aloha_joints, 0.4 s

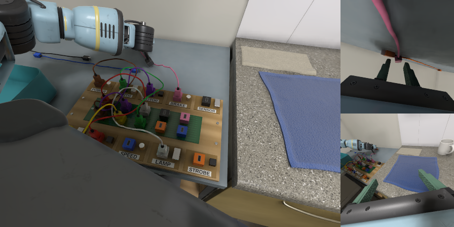R joints 95 110 -56 127 -31 41 -52, 413 -353 1100, 59 70 -40, 77 -64 1, 110. L joints 126 46 -119 85 33 -74 -71, 684 465 892, 58 65 -50, -75 67 0, 36. Torso joints 373. Base. Head 28 55. Camera 190 34 1264, 51 27 -82, 47 -88 0
[2.195, 0.808, -2.077, 1.491, 0.574, -1.296, -1.245, 0.32, 1.662, 1.928, -0.981, 2.213, -0.535, 0.710, -0.913, 1.00, 0.373, 0.000, 0.000, 0.000, 0.489, 0.961]

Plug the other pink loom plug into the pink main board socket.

[2.180, 0.802, -2.077, 1.476, 0.567, -1.290, -1.235, 0.32, 1.661, 1.927, -0.980, 2.213, -0.537, 0.709, -0.911, 1.00, 0.373, 0.000, 0.000, 0.000, 0.489, 0.960]
